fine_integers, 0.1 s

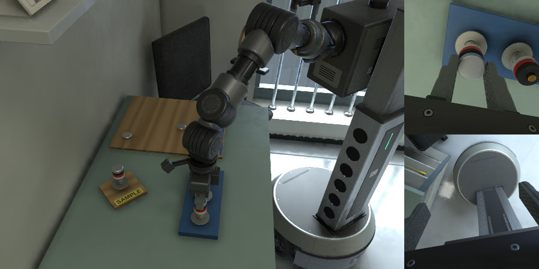R 312 55 1075, 0 0 -100, 0 -100 0, 110. L -133 815 888, 0 0 -100, 78 -63 0, 32. Base. Camera -642 1152 1616, 64 -42 -64, -53 -85 2
31153,5513,107516,-31414,-13,-5,11000,-13270,81489,88822,-28324,-13518,-13,3162,0,0,0

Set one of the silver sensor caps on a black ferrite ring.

31155,5548,107513,-31414,-14,-6,11000,-13302,81481,88734,-28319,-13519,-31,2577,-2,-8,1
